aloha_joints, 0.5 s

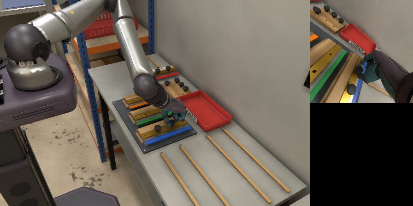R joints -27 82 -57 120 142 67 -114, 465 -118 906, 0 0 -100, 100 0 0, 9, tips 9 30 125, 20 63 126, 6 45 69, -10 42 61, -22 40 56. Torso joints 839. Base. Camera 76 -731 1552, 36 71 -61, 89 -46 0
[-0.479, 1.431, -0.988, 2.099, 2.473, 1.162, -1.983, 0.10, 0.009, 0.030, 0.125, 0.020, 0.063, 0.126, 0.006, 0.045, 0.069, -0.010, 0.042, 0.061, -0.022, 0.040, 0.056, 0.839, 0.000, 0.000, 0.000]

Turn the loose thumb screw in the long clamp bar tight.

[-0.480, 1.431, -0.987, 2.099, 2.474, 1.161, -1.982, 0.18, 0.014, 0.024, 0.125, 0.016, 0.068, 0.126, 0.006, 0.045, 0.068, -0.010, 0.042, 0.061, -0.022, 0.040, 0.057, 0.839, 0.000, 0.000, 0.000]
